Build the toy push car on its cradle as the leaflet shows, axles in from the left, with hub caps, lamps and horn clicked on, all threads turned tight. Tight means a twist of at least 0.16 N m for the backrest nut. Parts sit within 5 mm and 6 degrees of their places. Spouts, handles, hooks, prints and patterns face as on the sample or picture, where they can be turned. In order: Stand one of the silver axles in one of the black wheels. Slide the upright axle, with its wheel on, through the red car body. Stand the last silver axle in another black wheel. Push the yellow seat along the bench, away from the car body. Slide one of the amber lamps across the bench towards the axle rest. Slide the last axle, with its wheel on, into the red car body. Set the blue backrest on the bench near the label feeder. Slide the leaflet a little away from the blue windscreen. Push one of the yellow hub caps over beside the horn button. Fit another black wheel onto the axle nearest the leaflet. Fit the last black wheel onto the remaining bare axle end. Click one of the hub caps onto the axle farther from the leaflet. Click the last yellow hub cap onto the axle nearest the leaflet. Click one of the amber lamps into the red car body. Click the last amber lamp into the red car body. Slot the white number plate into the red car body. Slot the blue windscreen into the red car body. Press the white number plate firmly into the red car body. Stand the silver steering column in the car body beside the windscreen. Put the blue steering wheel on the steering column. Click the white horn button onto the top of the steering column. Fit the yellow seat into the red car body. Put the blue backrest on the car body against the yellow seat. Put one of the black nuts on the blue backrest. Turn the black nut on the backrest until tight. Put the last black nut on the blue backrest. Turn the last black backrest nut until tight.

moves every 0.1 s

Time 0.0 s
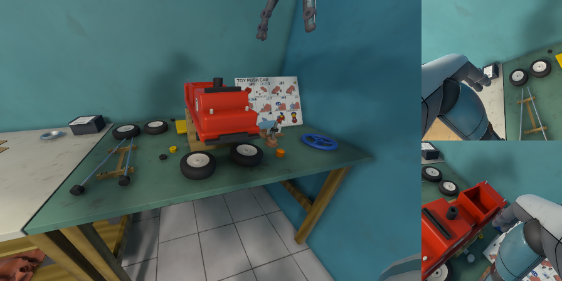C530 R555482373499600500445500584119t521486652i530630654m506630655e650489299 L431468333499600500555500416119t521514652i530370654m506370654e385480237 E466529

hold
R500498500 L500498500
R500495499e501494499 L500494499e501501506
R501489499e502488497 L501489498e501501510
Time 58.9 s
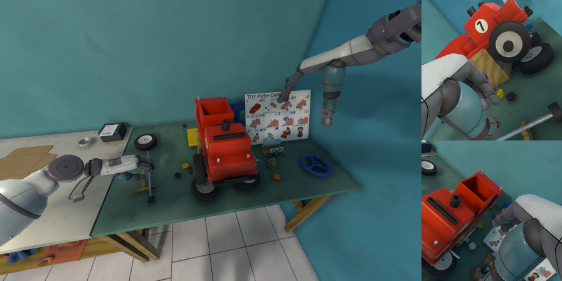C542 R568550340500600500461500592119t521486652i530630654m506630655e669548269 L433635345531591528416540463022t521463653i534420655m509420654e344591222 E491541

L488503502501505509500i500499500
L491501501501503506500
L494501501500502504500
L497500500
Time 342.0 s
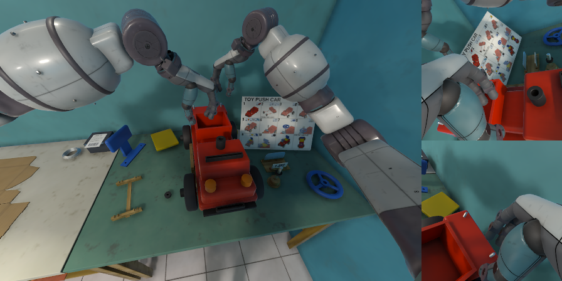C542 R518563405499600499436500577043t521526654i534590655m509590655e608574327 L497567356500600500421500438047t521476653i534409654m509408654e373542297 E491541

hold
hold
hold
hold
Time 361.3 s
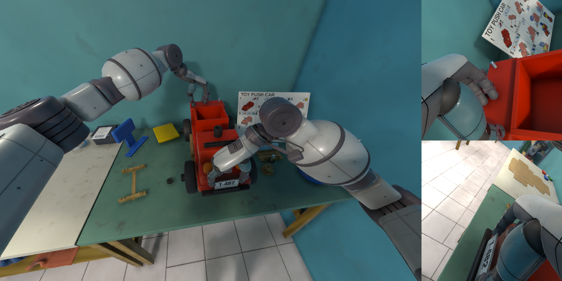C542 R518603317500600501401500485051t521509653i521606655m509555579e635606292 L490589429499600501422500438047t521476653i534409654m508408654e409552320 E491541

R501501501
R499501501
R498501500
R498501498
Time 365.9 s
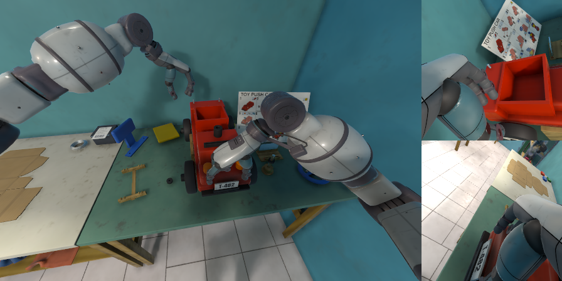C542 R518597317500600501401500485066t521499653i521615655m509555589e634603296 L473567404499600501422500438046t521475653i534409654m508408654e383545305 E491541

R499450508500499498500m500500503
R499449511
R498452521500499499500
R497458530m500500501 L500500500
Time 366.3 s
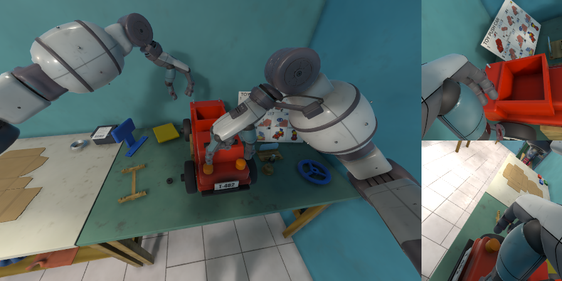C542 R517576322501600501401502484065t521500653i521615655m509555592e627592309 L473567404499600500422500438046t521475653i534409654m508408654e383545305 E491541

R495468537500500500500
R492477539500501501500
R493485532500502502500
R495490521
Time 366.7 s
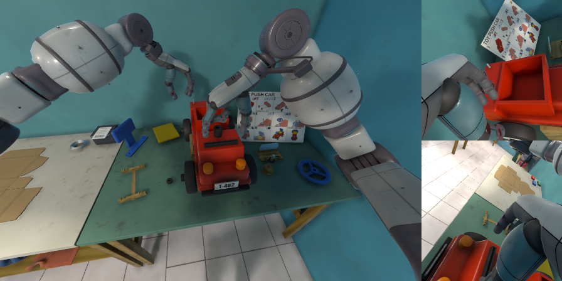C542 R515565337500600500401500485065t521500653i521615655m509555593e619586318 L473567404499600500422500438046t521475653i534409654m508408654e383545305 E491541

R498495509
R499498502
R500500500
hold
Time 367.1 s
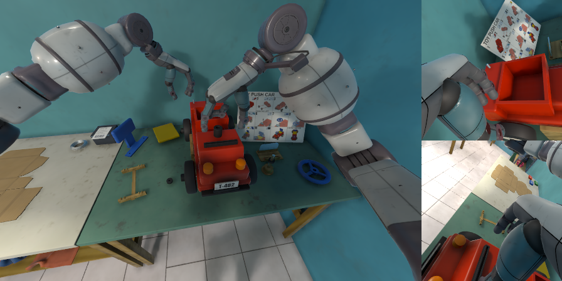C542 R514564339500600501401500485065t521500653i521615655m509555593e618585319 L473567404499600501422500438046t521475653i534409654m508408654e383545305 E491541

B499500500
B490500500
B476499501
B462498501
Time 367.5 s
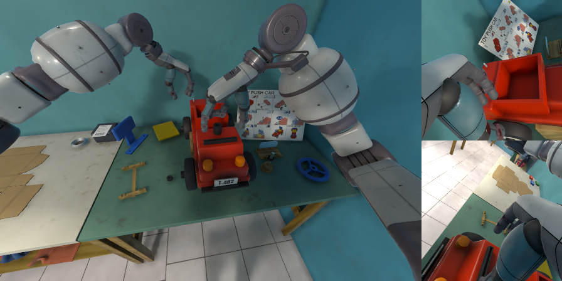C542 R514565339500600500401500485065t521500653i521615655m509555593e618585319 L473569403500600499422499438046t521475653i534409654m508408654e383545305 E491541

B456497501
B461498501
B476499501
hold
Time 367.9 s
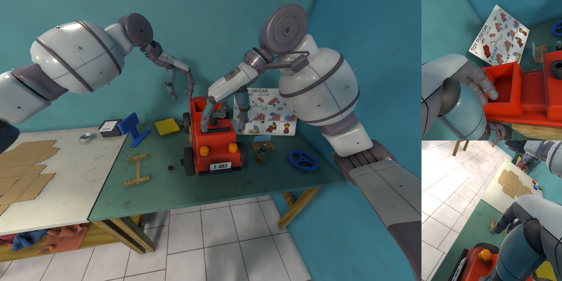C541 R514563340499600502401500486065t521500653i521615655m509555593e617586322 L473566404499600502422500438046t521475653i534409654m508408654e382545309 E491541

hold
hold
hold
hold
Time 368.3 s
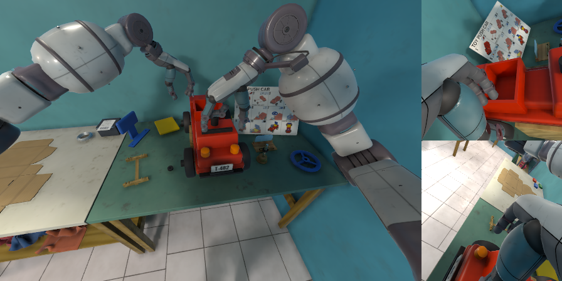C542 R514564339500600501401500485065t521500653i521615655m509555593e618585318 L473568403499600500422500438046t521475653i534409654m508408654e383545304 E491541

hold
hold
hold
hold
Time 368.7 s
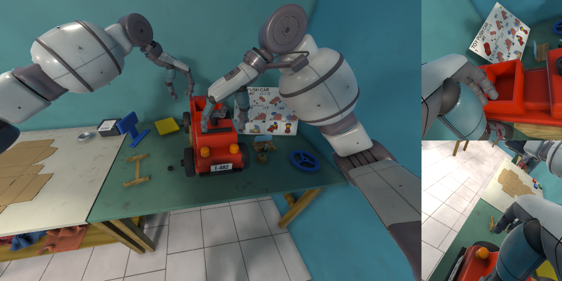C542 R514564339500600501401500486065t521500653i521615655m509555593e618585319 L473568404499600500422500438046t521475653i534409654m508408654e383545305 E491541

hold
hold
Rt500499500i502503500m499500505
Rt500495500i505507500m498502525
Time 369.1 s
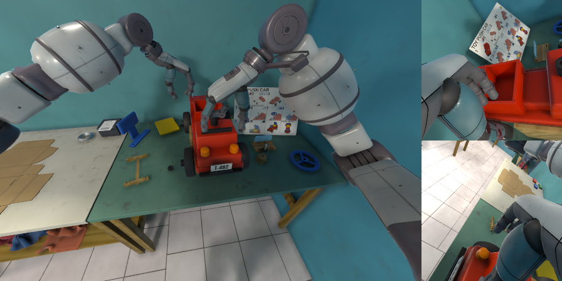C542 R514564339500600501401500486066t521499653i522617655m508554596e618585319 L473567404499600501422500438046t521475653i534409654m508408654e383545306 E491541

Rt500490499i507511499m498528550
Rt500488498i508507500m501566554
Rt500491499i508505500m502565536
Ri505503500m502549512
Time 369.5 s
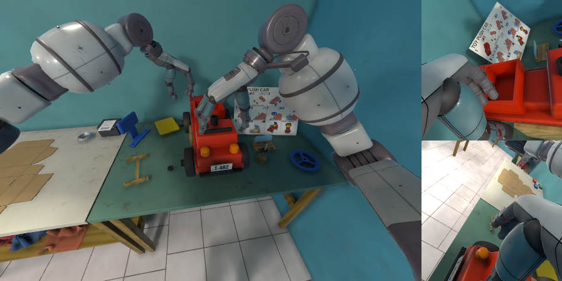C542 R514564339500600501401500485114t521487652i532627654m509615655e618585319 L473567404499600500422500438046t521475653i534409654m508408654e383545305 E491541

Ri503503500m501522501
Ri501502499
hold
hold
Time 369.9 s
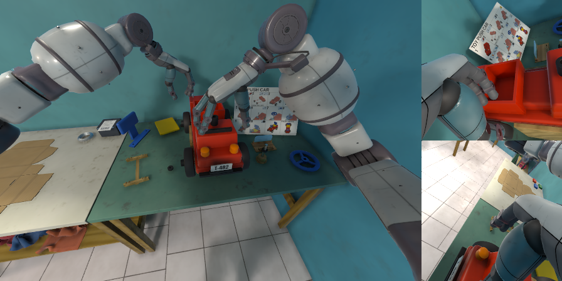C542 R514564339500600501401500486119t521486652i533625655m509630655e618585319 L473567404499600500422500438046t521475653i534409654m508408654e383545305 E491541

hold
hold
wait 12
R506503507499503501500t500507501i500502499m500498499
R512506516499507501500t500511501i500498499m500495499
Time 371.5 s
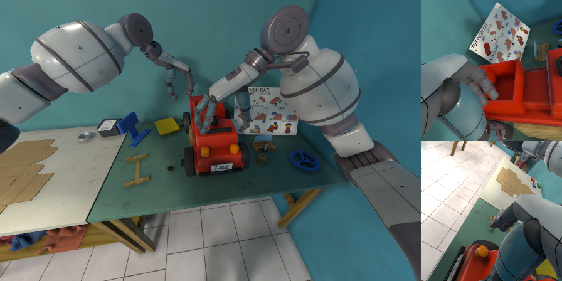C542 R516565341499600500401499488116t521490652i533623656m509629654e619585318 L473567404499600500422500438046t521475653i534409654m508408654e383545305 E491541

R520509525498510502500t500513501i500495499m500492500
R525511531498513503500t500512501i500493499m500490501
R528513534497515503500t500511500i500492499m500489500
R529513535497515503500t500511500i500491500m500489500
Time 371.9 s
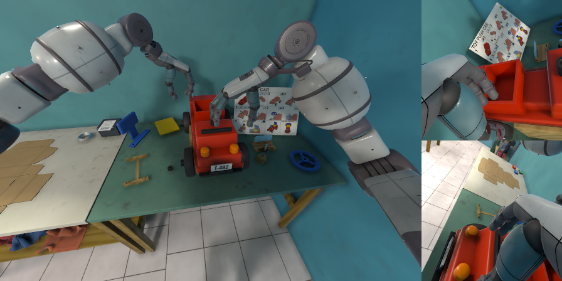C542 R524569352495600497400495505094t521503653i533616655m509618655e627588312 L473567404499600501422500438046t521475653i534409654m508408654e383545305 E491541

R529513535497515503500t500511500i500490500m500489500
R529513535498515503500t500512500i500490500m500489500
R530514534498516502500t500511500i500489500m500489500
R531514533497516502500t500510500i501489500m500489500
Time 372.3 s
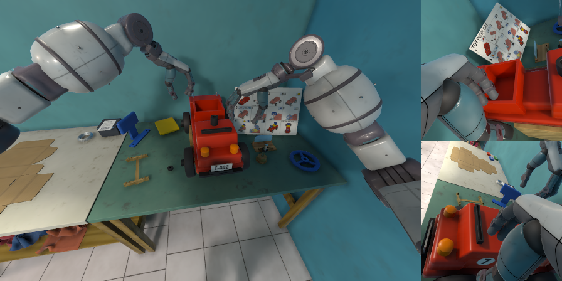C542 R538575369489599494405491530064t521518653i533602655m509603655e634589305 L473567404499600501422500438046t521475653i534409654m508408654e383545305 E491541

R531514532497515503500t500508500i501489500m500489500
R531514531498515503500t500508500i500489500m500488500
R532514530498516502500t500508500i500489500m500488500
R531515530497516502500t500509500i500488500m500488500
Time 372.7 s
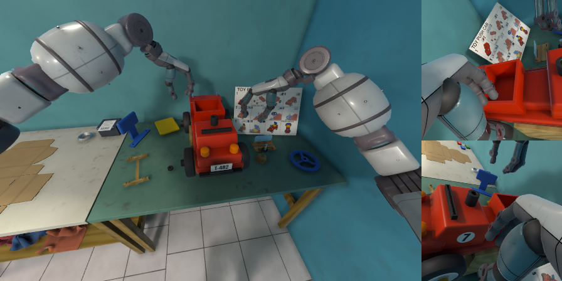C542 R551580381483598492415489551040t521527653i534588655m509589655e640590299 L473567404499600501422500438046t521475653i534409654m508408654e383545305 E491541

R530517530497516502500t500509500i500488500m500489500
R530518530498516501500t500509500i500494500m500495500
R529520530498516501500t500503500i500496500m500495500
R528523530497515501500t500503500
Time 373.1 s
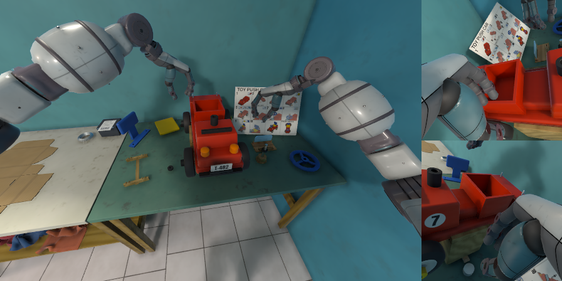C542 R562587393479597492427490567024t522536653i534579655m509581655e642591295 L473567404499600501422500438046t521475653i534409654m508408654e383545305 E491541

R527525529497515500500t500501499i500497499m500497499
R526527528498516500500t500506499i499496499m500496499
R525529525498516499500t499500500i499500500m500499500
R525531522498516499500t500500501i500501500m500501500
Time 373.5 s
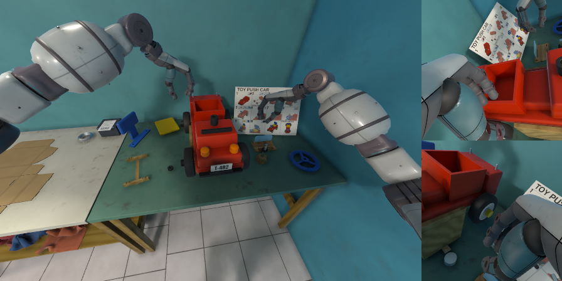C542 R574600406476597492446494584018t521538653i533577654m509577654e643593293 L473567404499600500422500438046t521475653i534409654m508408654e383545305 E491541

R524532520498516499500
R524534517498516499500m500501500
R523535515499516499500
R523536514499516499500
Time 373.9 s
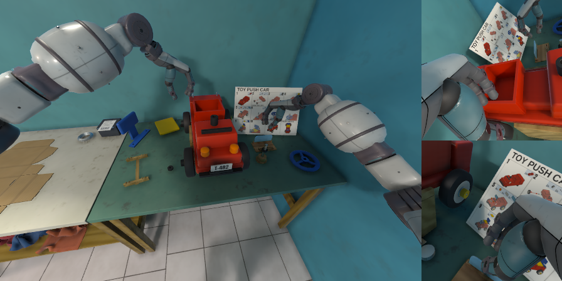C542 R585614413475597494467497594020t521537654i534578654m509578654e644596290 L473567404499600500422500438046t521475653i534409654m508408654e383545305 E491541

R520533512499515499500
R517529509498513499500
R512521506499509499500
R508514504500506499500
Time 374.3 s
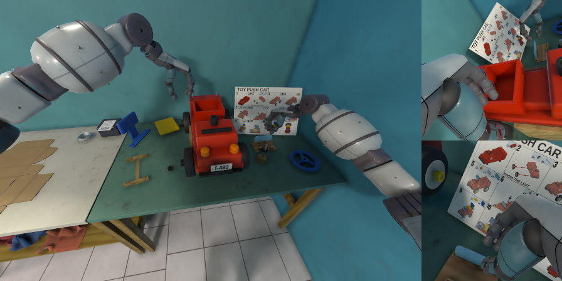C542 R591624417474596496482499598020t521537654i534578654m509578654e644599287 L473567404499600500422500438046t521475653i534409654m508408654e383545305 E491541

R504507502
hold
hold
hold
R493507503
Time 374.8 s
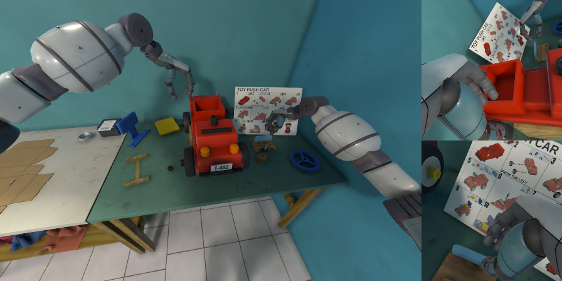C542 R592626417475597497485499599020t521537654i534578654m509578654e644600287 L473567404499600500422500438046t521475653i534409654m508408654e383545305 E491541

R488515505499501500500
R486521505
R490521504
R494520501
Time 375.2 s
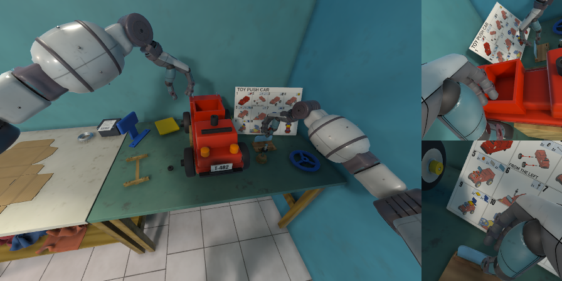C542 R588633419475597496486500599020t521537654i534578654m509578654e640603288 L473567404499600500422500438046t521475653i534409654m508408654e383545305 E491541

R497516500
R499509499e501501498
hold
R500500500
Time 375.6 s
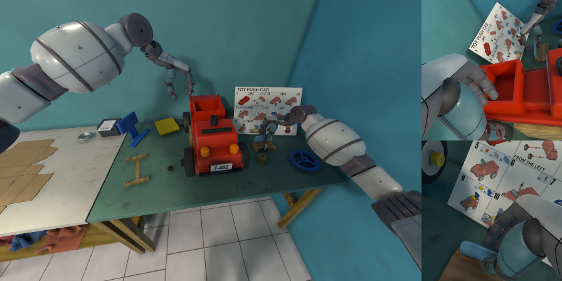C542 R587637419475597496486500599020t521537654i534578654m509578654e640604288 L473567404499600500422500438046t521475653i534409654m508408654e383545305 E491541

hold
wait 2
Rt500505499i500498500m500497500
Rt500507499i500496500m500496500
Rm500495500
